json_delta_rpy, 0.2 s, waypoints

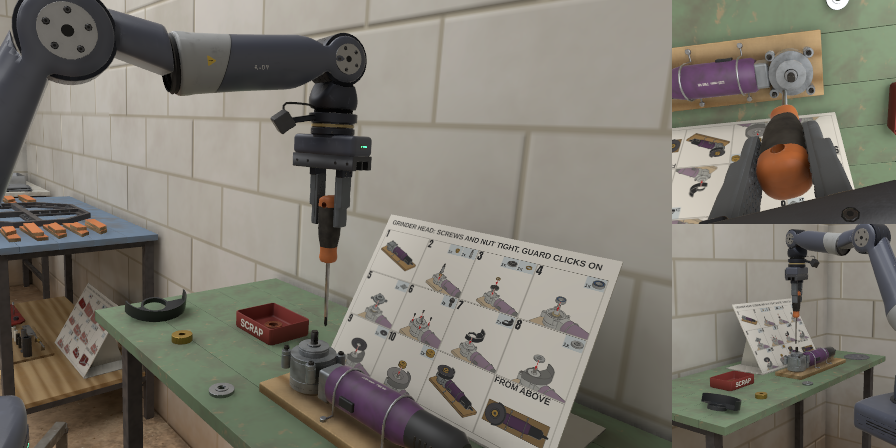R 583 93 290, 1 0 -100, -56 83 -1, 31. Camera 348 -617 411, 32 93 -17, 95 -32 6

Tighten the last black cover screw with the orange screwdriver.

{"arm": {"position": {"x": -17.8, "y": 6.5, "z": 6.6}, "rotation": {"roll": -0.4, "pitch": 0.4, "yaw": 24.5}, "grip": 0.00}}
